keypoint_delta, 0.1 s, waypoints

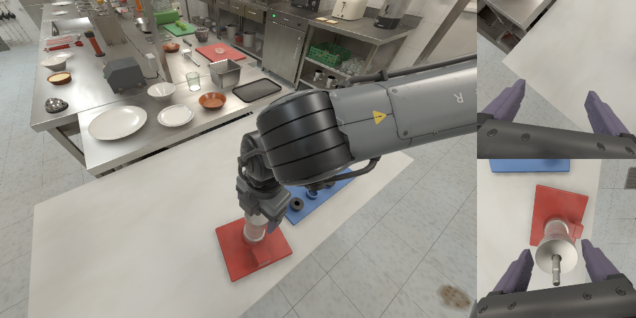R 45 400 176, 0 100 0, 70 0 -72, 76. L -513 298 43, 10 84 53, 89 16 -43, 94. Base. Camera 616, 0 76 65, 100 0 0

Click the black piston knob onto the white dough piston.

R500490500500500500500500500 B500500500
